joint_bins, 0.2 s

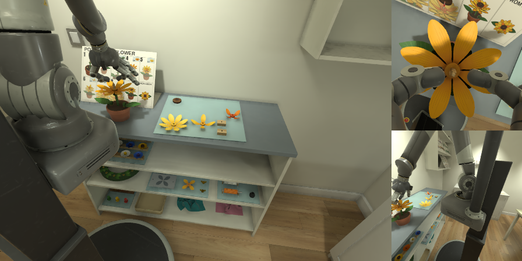R joints -33 13 -1 133 -6 14 81, 476 250 204, 33 19 -93, 62 -79 6, 27, tips 0 -27 158, 30 101 174, 0 24 160, -30 103 173. Torso joints 857. Base. Camera -149 -453 608, 72 31 -62, 44 -90 5

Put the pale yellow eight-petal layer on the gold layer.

148 111 134 129 132 145 98 45 128 129 128 128 132 125 128 128 128 128 133 124 128 128 128 128
